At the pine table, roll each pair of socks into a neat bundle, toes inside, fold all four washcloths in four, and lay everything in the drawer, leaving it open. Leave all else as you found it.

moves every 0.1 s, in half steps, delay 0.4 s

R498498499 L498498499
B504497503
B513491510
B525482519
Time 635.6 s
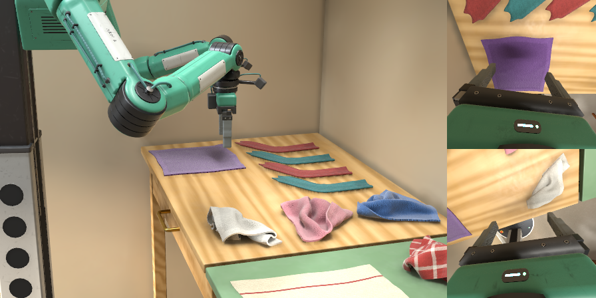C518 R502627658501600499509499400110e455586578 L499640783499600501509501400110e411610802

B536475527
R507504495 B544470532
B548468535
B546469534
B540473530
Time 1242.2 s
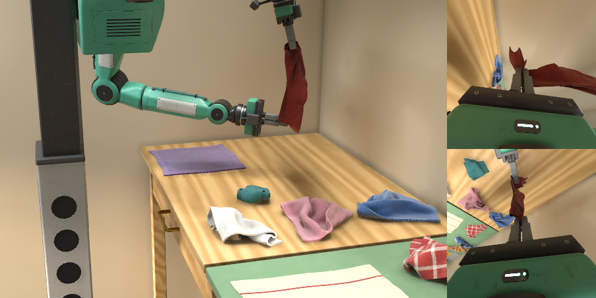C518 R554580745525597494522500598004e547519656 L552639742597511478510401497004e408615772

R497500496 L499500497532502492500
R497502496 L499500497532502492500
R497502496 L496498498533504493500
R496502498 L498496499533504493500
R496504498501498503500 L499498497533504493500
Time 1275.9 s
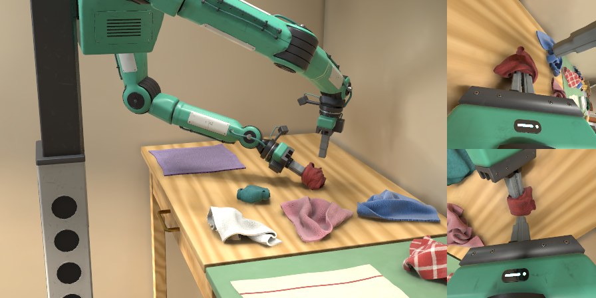C518 R575657716489599504534500594000e541565638 L567675717582550470509438422003e436619754

R496510498
R496510500500500500500
R496508500
R496508500
R497508501
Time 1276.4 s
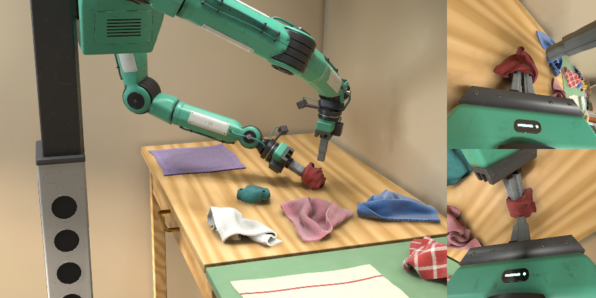C518 R575660717488599504534500594000e540567640 L567675717582550470509438422003e436619754

R496508500
R496508500
R496510500
R496510500
R496510500
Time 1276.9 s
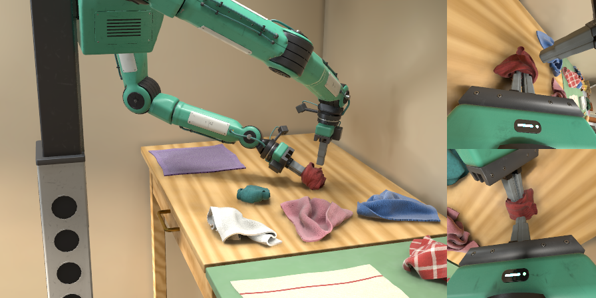C518 R574663717488599504534500594000e538568642 L567675717582550470509438422003e436619754

R496508500
R496508500
R496506500
hold
R498498499
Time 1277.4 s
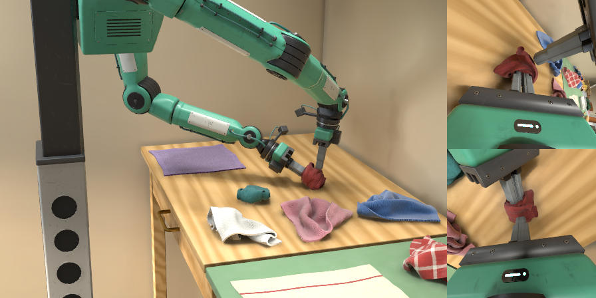C518 R573666717488599504534500594000e537570643 L567675717582550470509438422003e436619754

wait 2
R498498499
R497502501
R496506500
R496508500
R496508498
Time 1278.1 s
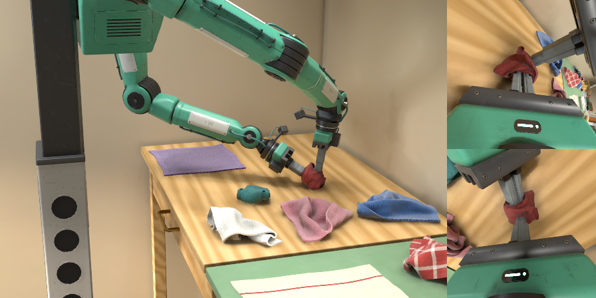C518 R573668717488599504534500594000e536571644 L567675717582550470509438422003e436619754

R496508498
R496508498
R496508500
R498498499 L498498499500500500500
R496496498
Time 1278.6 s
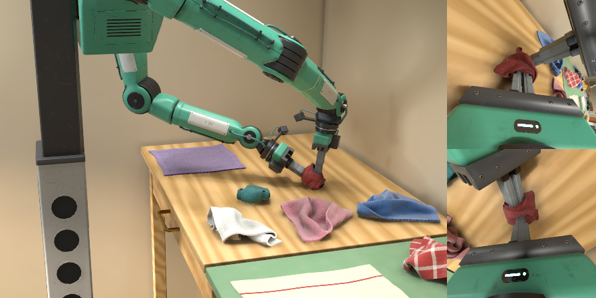C518 R573670718488599504534500594000e535572645 L567676717581550470509439422003e436619754

hold
hold
hold
hold
R496496498500500500515
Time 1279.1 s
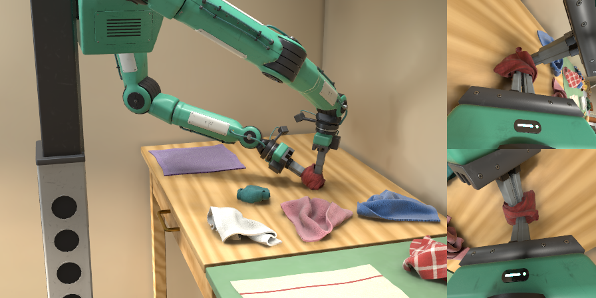C518 R573670718488599504534500594000e535572645 L567676717581550470510439422003e436619754

R499484497
R504470497501500498526
R505470498
R504478497499500497520
R501486498
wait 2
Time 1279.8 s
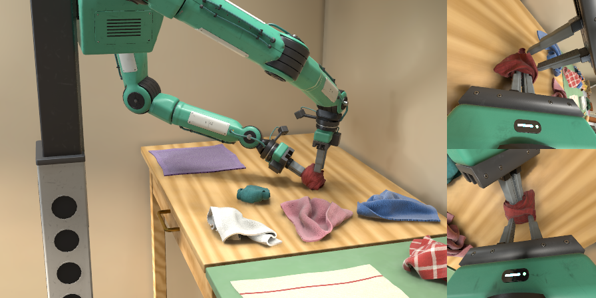C518 R574666717489599504534499594030e537570643 L567676717581550470509438422003e436619754

R498498499500500500519
hold
hold
hold
R498498499500500500519
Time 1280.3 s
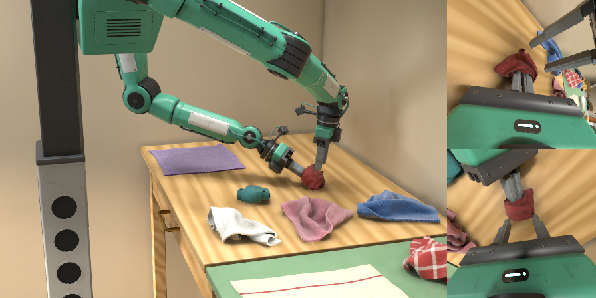C518 R574664717490599504534500594068e538569642 L567676717581550470510438422003e436619754

hold
hold
hold
R497498501
R497502501
R496508500
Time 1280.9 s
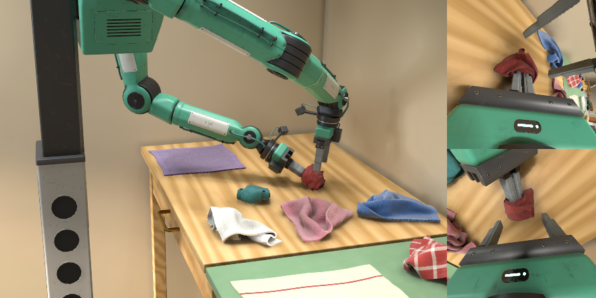C518 R574664717490599504534500594088e538569642 L567676717581550470510438422003e436619754

R496516500
R496524500
R496530500
R493536501
R493542501
R493542501
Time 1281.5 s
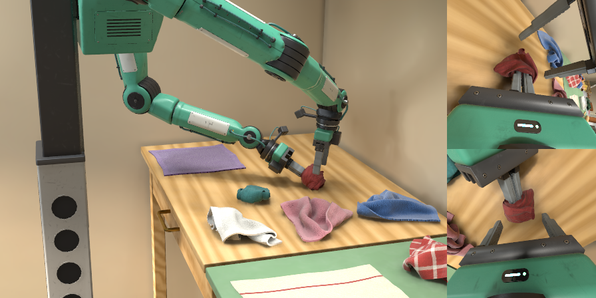C518 R574668718490599504534500594088e536571644 L567676717581550470510438422003e436619754

R494526499
R496506498
hold
hold
R497502496500500500495
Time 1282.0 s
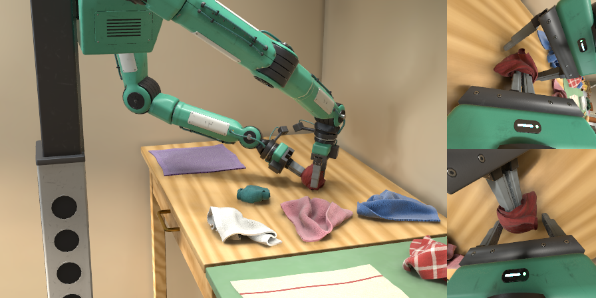C518 R573678718490599504534500594088e530576651 L567676717581550470510438422003e436619754

R496504495
R496504495501500498495
R498502495
R498500495500500500495
hold
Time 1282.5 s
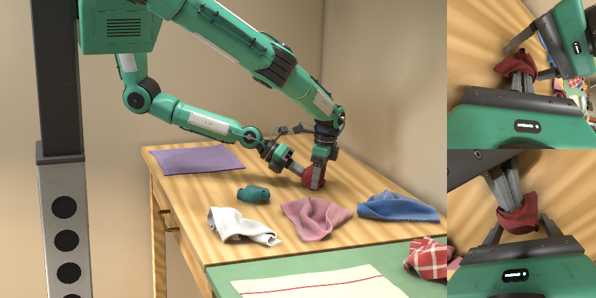C518 R573679718490599504534500594083e530577651 L567676717581550470510438422003e436619754

R497498501500500500495
hold
R496496498501500498495
R497496496
R497498496500500500495
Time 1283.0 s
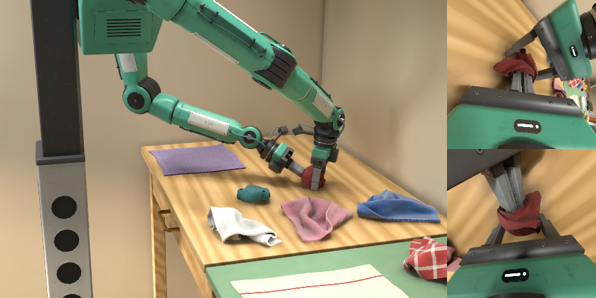C518 R573680717490599504534500594068e530577651 L567676717581550470510439422003e436619754

hold
R498498499500500500497
hold
hold
R496496498500500500495
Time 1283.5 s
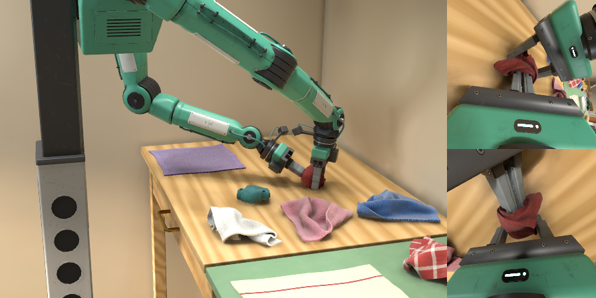C518 R573680717490599504534500594058e530577650 L567676717581550470510439422003e436619754

hold
R497498496500500500496
hold
hold
R498496499501500498495
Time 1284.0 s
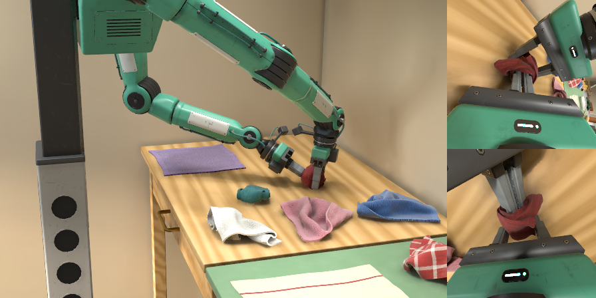C518 R573680717490599504534500594050e530577650 L567676717581550470510438422003e436619754

hold
R498498499500500500496
hold
hold
hold
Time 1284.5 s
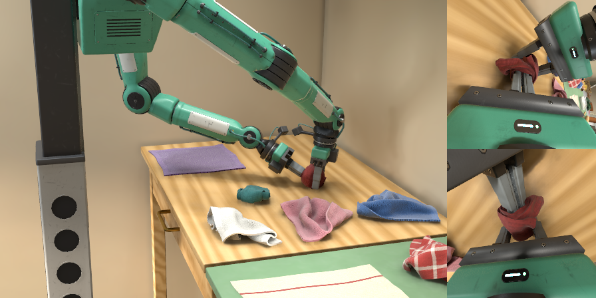C518 R573680717491599504534499594042e530577650 L567676717581550471510439422003e436619754

R496496498500500500495
hold
R498498499500500500495
hold
hold
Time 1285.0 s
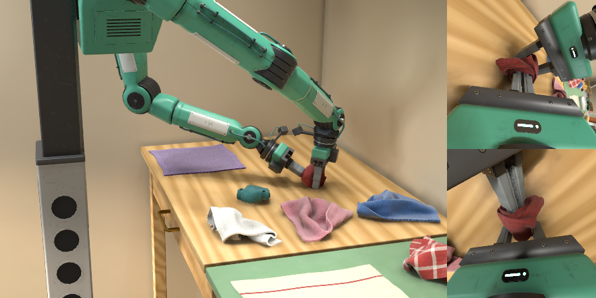C518 R573680717490599504534500594034e530577650 L567676717581550471510439422003e436619754

hold
R498498499501500498495
hold
R497498501500500500495
hold
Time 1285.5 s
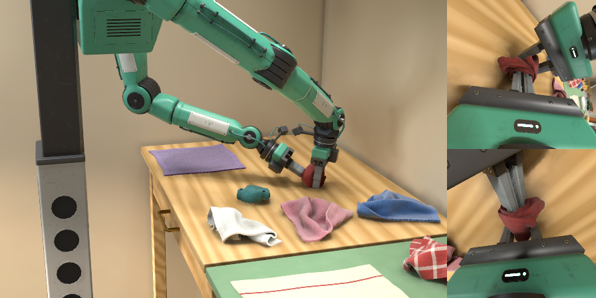C518 R573680716490599503534500594030e530577650 L567676717581550471510439422003e436619754

R496498500
hold
R498498499501500498495
hold
R496498500500500500495
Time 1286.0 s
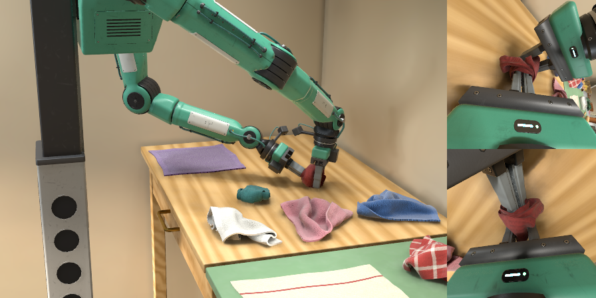C518 R573680717490599503533500594023e530577650 L567676717581550471510439422003e436619754

hold
R497498501
hold
R496498500500500500495
hold
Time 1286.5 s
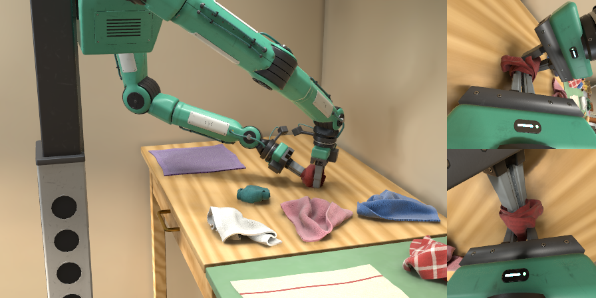C518 R573680716491599503533500594019e530577650 L567676717581550471510439422003e436619754

R497498501502502501504
hold
R496498500501500498500
hold
R497498501500500500500
R497498501
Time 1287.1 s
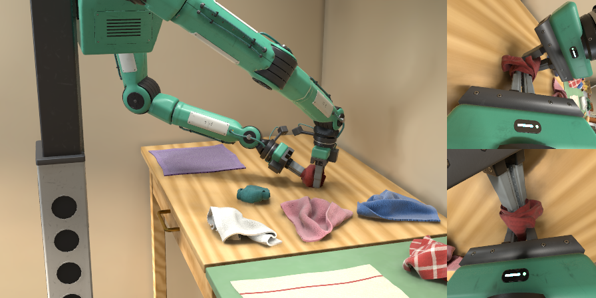C518 R573680716490599504534500594017e530577650 L567676717581550471510439422003e436619754

hold
hold
hold
hold
L499498497500500500510
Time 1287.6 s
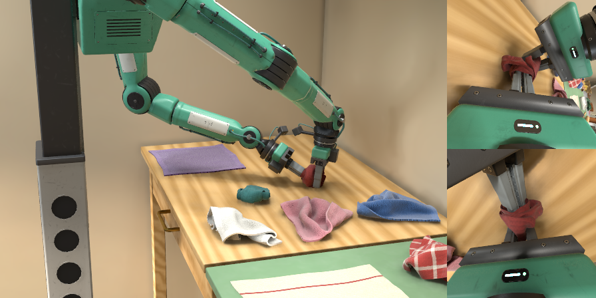C518 R573680716490599503534500594017e530577650 L567676717581550471510439422003e436619754

L499498497500500500509
hold
hold
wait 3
L495496497
L491494500
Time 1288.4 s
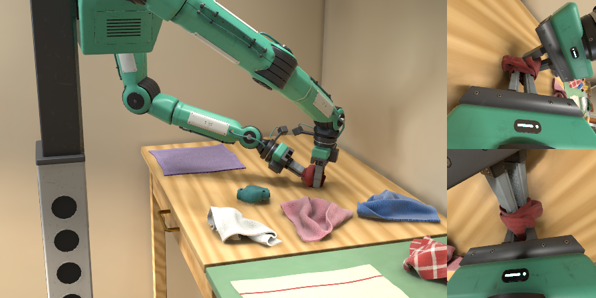C518 R573680716490599503534500594017e530577650 L567676718581550471510439422010e436619753

R497498501500500500504 L488492501
L488492501
L488490501
L486490501
L488492501
R499500497501500498504
hold
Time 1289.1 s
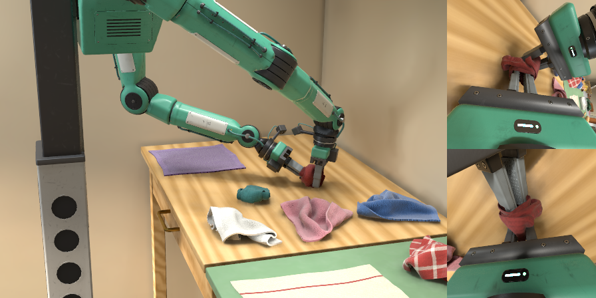C518 R572680717490599503533500594016e530577650 L566675718581550471510439422010e433619753

hold
hold
L491494500
L486490501
L485488503
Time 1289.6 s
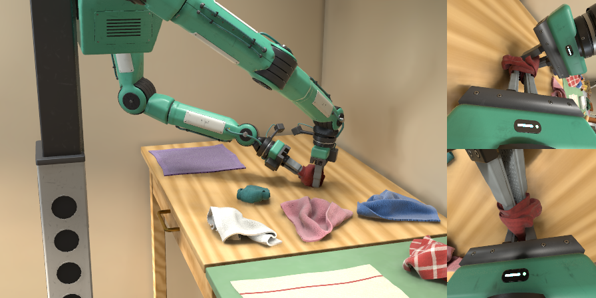C518 R572680717490599504533500594015e530577650 L564674718581550471510439422012e432619754

L485490503
L486490504
L486492504
L488492505
L486490504
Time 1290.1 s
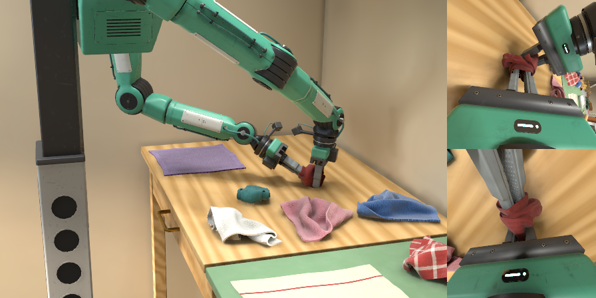C518 R573680717490599504533500594015e530577650 L562672719581550471510439422012e429619754

L483488507
L478486507
L476486507
L477484508
L477484508
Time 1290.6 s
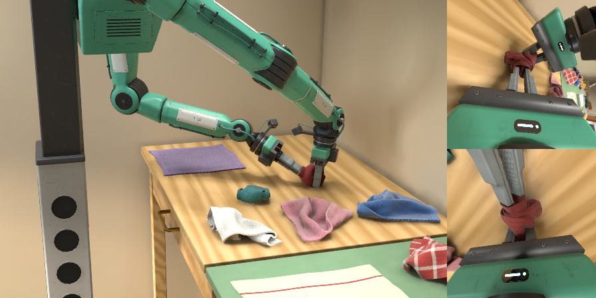C518 R573680717490599504533500594015e530577650 L558670720581550471510439422012e425620756

L477486506
L486490501
hold
L500498500
hold
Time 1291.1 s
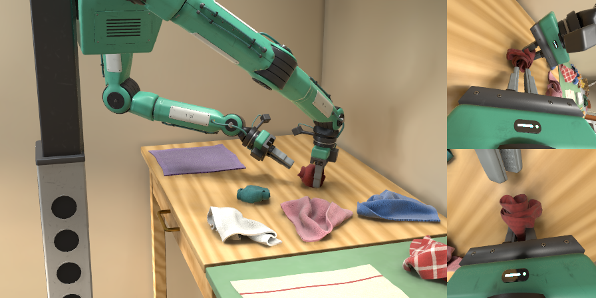C518 R573680717490599504533500594015e530577650 L552667723581550471510439422012e418619758

hold
hold
L491494500
R499498497500500500510 L485488503500500500503
R497498496500500500505 L482486504
R496498498500502500513 L482486504
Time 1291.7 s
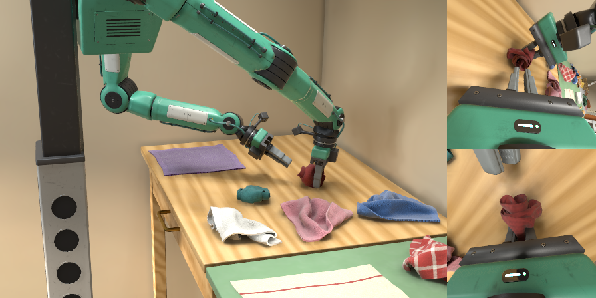C518 R573680717490599504533500594015e530577650 L552666723581550471510439422012e418619758

L481486506
R498496499500500500509 L485484508
L486482506
R498496499500500500512 L485482508500500500503
L486482509
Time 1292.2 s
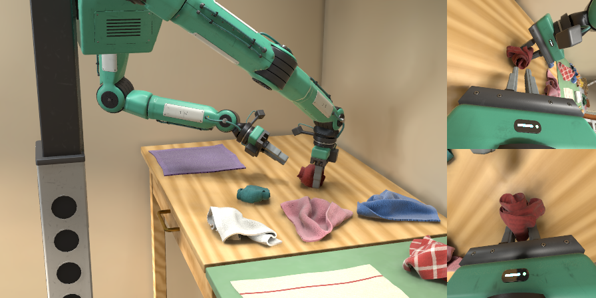C518 R573680717490599504534500594031e530577650 L548664724581550471510439422015e413619759

R498496499501500498512 L488482510
L488482510
R499496497500500500511 L490482510501500498504
L492480511497498496500
R496494498 L491480513496496495500
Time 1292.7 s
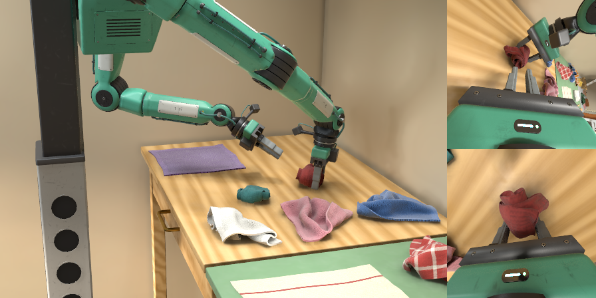C518 R573680717490599504534500594052e530577650 L545660726581551471510439422018e410618761

R496488498 L491478513494496494500
R499482497500500500503e511488497 L491476513495496493504
R499474497 L491476513495496493500
R499464497 L492476516494496494500
R501454498 L492474519494494494500
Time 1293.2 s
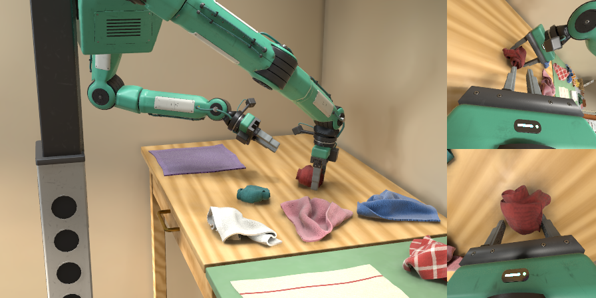C518 R573679717490599504534500594075e531577649 L542654730583548471510437423022e405617764

R501448498 L492472519495494493504e486496501
R502442496 L492472516495496493500e486496504
R501444498500500500503 L492474516494496494500
R501462498 L494484511
L498494504
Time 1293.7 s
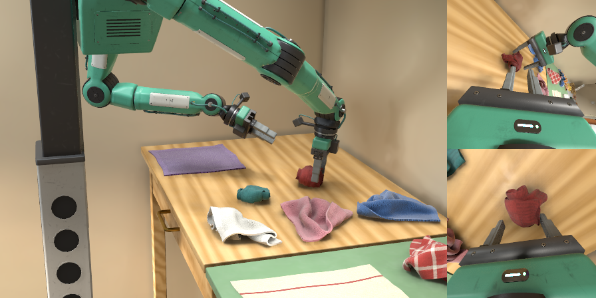C518 R573670717490599504534500594078e536571643 L540648735587541472509432427030e400616766

hold
hold
hold
hold
L500492496470488497500
